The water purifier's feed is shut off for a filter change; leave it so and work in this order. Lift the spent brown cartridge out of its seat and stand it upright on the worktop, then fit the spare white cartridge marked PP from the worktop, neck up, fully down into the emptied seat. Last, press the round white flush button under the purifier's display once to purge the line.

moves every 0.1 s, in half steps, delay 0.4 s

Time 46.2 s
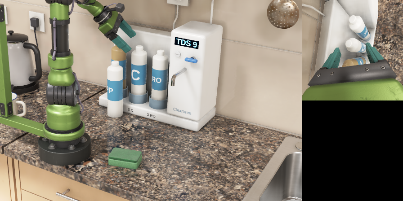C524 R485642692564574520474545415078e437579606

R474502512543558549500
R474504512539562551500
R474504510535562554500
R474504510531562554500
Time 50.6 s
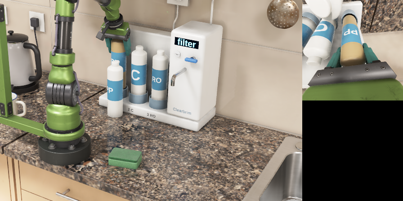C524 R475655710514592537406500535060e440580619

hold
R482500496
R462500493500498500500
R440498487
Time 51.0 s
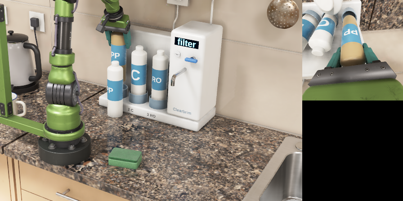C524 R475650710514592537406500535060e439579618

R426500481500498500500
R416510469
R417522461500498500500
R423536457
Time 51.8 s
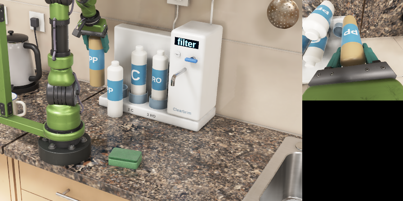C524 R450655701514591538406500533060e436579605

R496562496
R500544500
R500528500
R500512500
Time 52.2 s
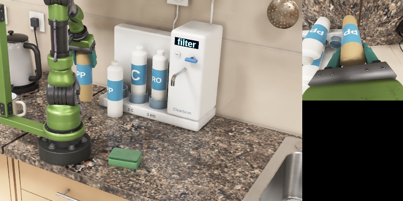C524 R443669696512592538405500532060e436579606

hold
hold
R500502498500500500529
hold
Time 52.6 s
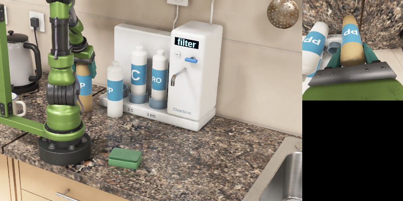C524 R443676696512592538405500532060e436579610

hold
hold
hold
hold
hold
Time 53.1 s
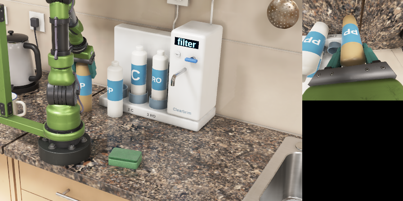C524 R443676696512592538405499532060e436579610

hold
hold
hold
R498480496
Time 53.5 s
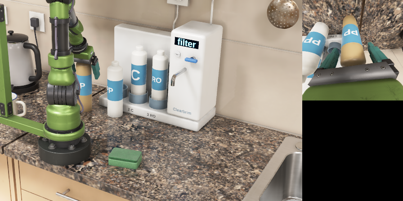C524 R443676696512592538405500532089e436579610

R496456490
R494428482
R494408476
R506402468e509510428
R526410464498502500500
R561444461
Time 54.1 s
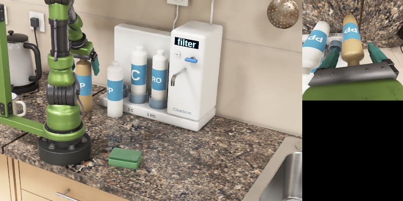C524 R442670694512592538405500532089e436579606

R591480459496504500500
R601504461
R596510465496504500500
R574508473
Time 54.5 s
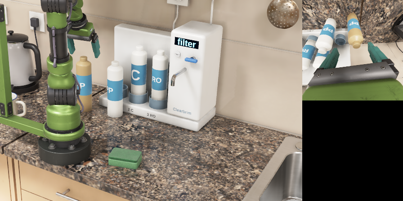C524 R448650686512592538405499533089e437581589

R550504481
R526502492
hold
hold
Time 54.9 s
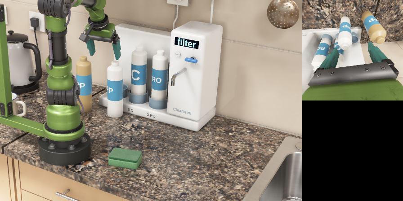C524 R467651679512593535406500535089e437582586

hold
R502520504
R504544508
R504566514
R506578518
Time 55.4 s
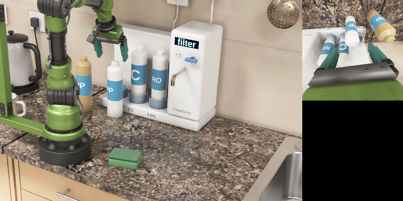C524 R470651678513593535406500535089e438582586

R506578520
R506568520
R508550520
R508534518
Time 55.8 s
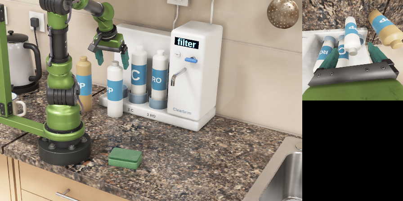C524 R471664681513593535406500535089e438580594

R504516510500500500500
hold
R500500500
hold
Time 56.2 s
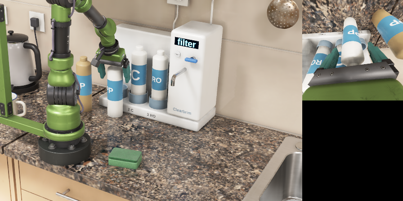C524 R473676685513593535406500535089e439579606

R500500500500500500460
R500500500500500500460
R500500500500500500460
R500500500500500500460
R500500500500500500460
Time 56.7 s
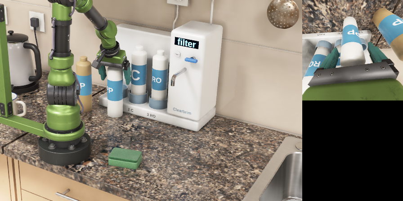C524 R473676685513593535406500535089e439579607

R500500500500500500490
R500500500500500500490
R500500500500500500490
hold
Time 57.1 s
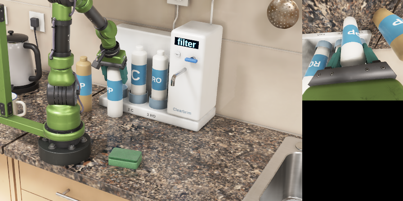C524 R473676685513593535406500535060e439579607

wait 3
R500484500
R500464500
R500440502
R500424500
R500418500
R500424500
R500442500
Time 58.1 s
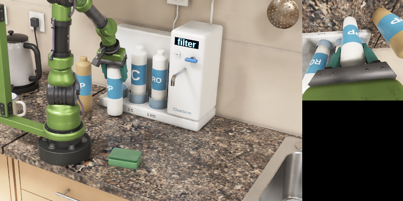C524 R473672685513593534406500535060e439579602

R500462502
R500480502
hold
hold
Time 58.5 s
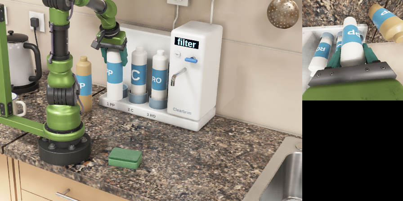C524 R473657685513593534406500535060e438580596

hold
R496500516
R492500536
R495500558
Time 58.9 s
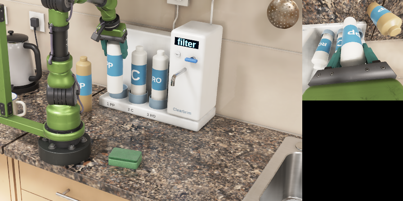C524 R473652685513593535406500535060e438580595

R499500572
R507498576
R513498572
R515498556
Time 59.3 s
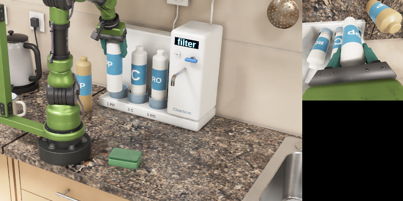C524 R472652692513593534406500535060e439579602

R513498538
R506498520
R502498506
hold
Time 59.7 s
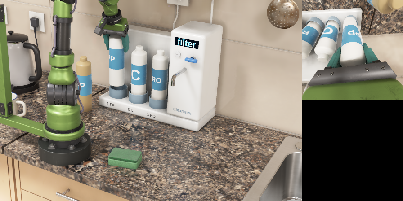C524 R474652707513593534406500535060e439579617

hold
R500510500
R500522500
R500532498
R500534498
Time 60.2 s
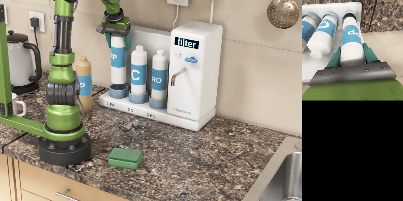C524 R475652709513593535406500535060e439580620

R500532500
R500532500
R500530500
R498528498
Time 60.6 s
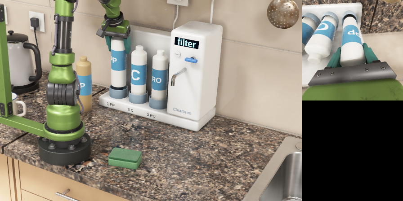C524 R475657709513593535406500535060e439580621

R500514500
R500504500
hold
hold
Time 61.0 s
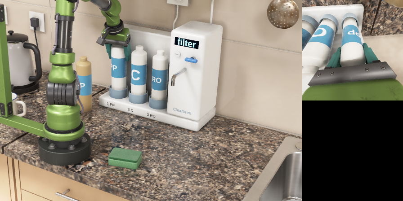C524 R475664709513593535406500535060e439581624

R500504498500500500518
hold
hold
hold
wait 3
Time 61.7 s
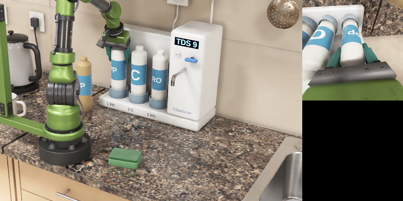C524 R475665709513593535406500535060e439581624

hold
R494490488
R488478472
R481462454502500498500
R479452438504500498500
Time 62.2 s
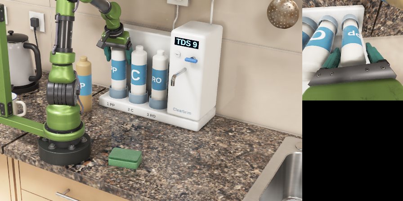C524 R475666709513593535406500535078e439581624

R485446426504502498500
R495448420504504500460e505506390
R519458418506508498460
R543470417508512498460
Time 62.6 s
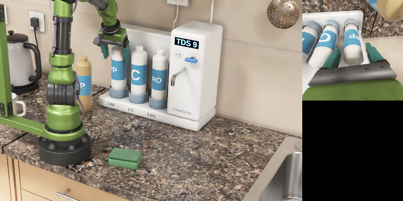C524 R472660702514592536406500535078e439579616

R561478419508514496500
R567482423508514494460
R569484425510516494460
R571484427510516496460
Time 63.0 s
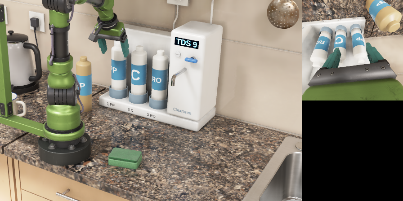C524 R475649683517590541408500540068e439581588

R565486431508514496500
R559486437506512494500
R545490453504510496500
R530494470504506496500e498510482
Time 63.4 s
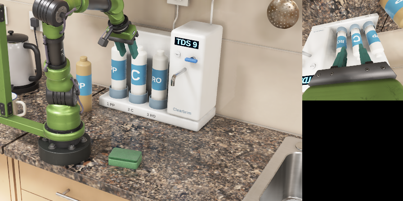C524 R489646667525586545413499550038e435586575

R514496484502504498500
R504498496
hold
hold
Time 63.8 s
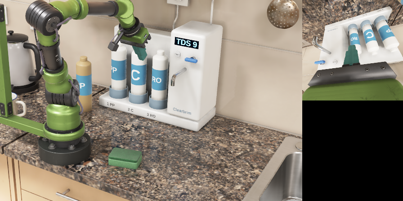C524 R499643657531583546417500555000e433589569

R518500494
R536500488502500498500
R556498483504500496500
R570500479506500496500
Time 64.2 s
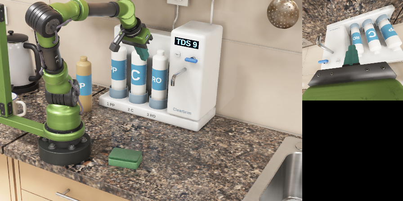C524 R499643656531583546417500556000e433589569

R576500481506500496500
R570498491506500496500
R556498511
R540500529
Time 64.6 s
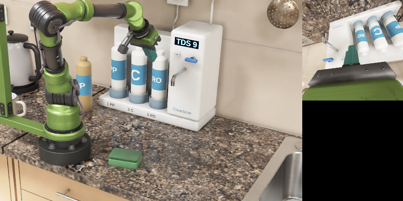C524 R510643653533581548417500556000e437589570

R526500534
R516498528
R512498522e514496514
R510500516
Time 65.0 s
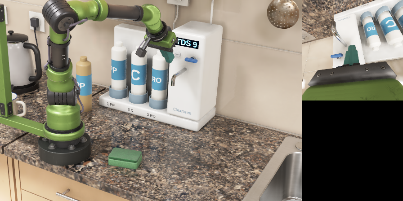C524 R523643654534579551417500556000e445586575

R506500510
R504500508502500498500
hold
hold
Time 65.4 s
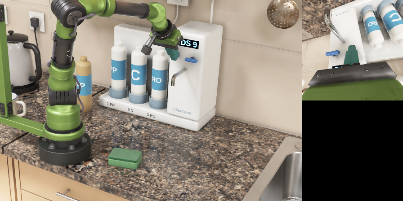C524 R525643659534580550417500556000e448585579

R496500492500500498500
R486500474498500500500
R467502448496500504500
R449500435492500506540
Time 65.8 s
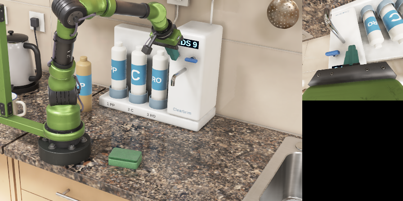C524 R525643659534580550417500556000e448585579

R435494439486500508540
R427492453482500510540
R440494469484500510540
R458494481490500508540
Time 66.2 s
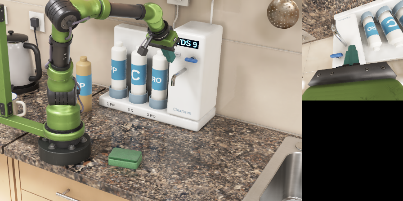C524 R519643650532582548417500556000e442588572

R478498490494500504540
R492500496498500502540
R498500500500500502540
R500500500500500502535
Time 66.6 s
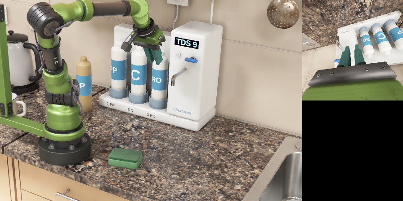C524 R508641643528587540417501556023e434590568

hold
hold
hold
hold
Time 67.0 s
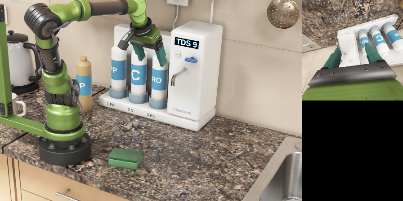C524 R506641642526588539417500556088e433590568

hold
hold
hold
hold
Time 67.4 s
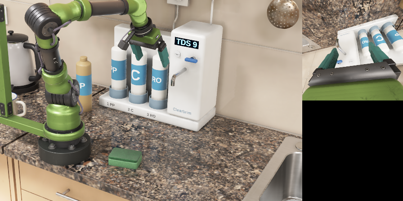C524 R506641642526589539417500556094e433590568

hold
hold
hold
hold
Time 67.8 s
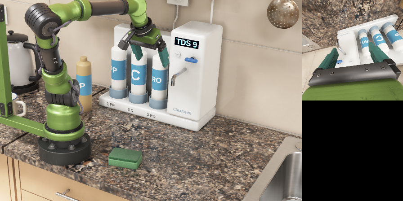C524 R506641642526589539417500556094e433590568

done
